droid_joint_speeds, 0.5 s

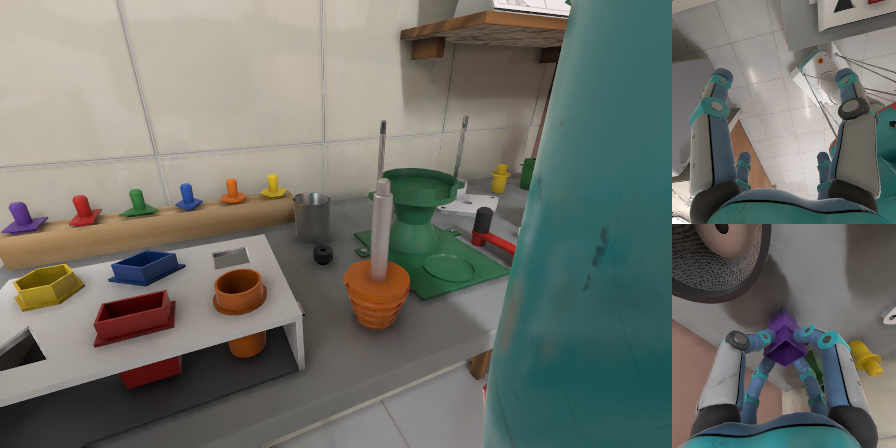R joints 130 139 -147 44 104 -67 -51, 38 -872 73, 12 -13 -98, 93 -34 16, 33, tips 0 -22 124, 23 0 124, 0 25 124, -24 0 123. L joints 98 50 -55 104 -70 108 -10, 395 140 329, 0 0 -100, 0 -100 0, 126, tips 0 73 123, 73 0 123, 0 -73 123, -73 0 123. Torso joints 401. Base. Head -56 25. Camera 128 -76 245, 50 -75 -43, -83 -56 0

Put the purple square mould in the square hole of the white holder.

[0.00, 0.00, 0.00, -0.01, 0.00, 0.00, 0.00, 0.88, 0.000, 0.012, -0.007, -0.020, 0.000, -0.010, 0.000, -0.019, -0.010, 0.019, 0.000, -0.009, 0.00, 0.00, 0.00, 0.00, 0.00, 0.00, 0.00, 0.00, 0.000, 0.000, 0.000, 0.000, 0.000, 0.000, 0.000, 0.000, 0.000, 0.000, 0.000, 0.000, 0.000, 0.000, 0.000, 0.000, 0.00, 0.00]
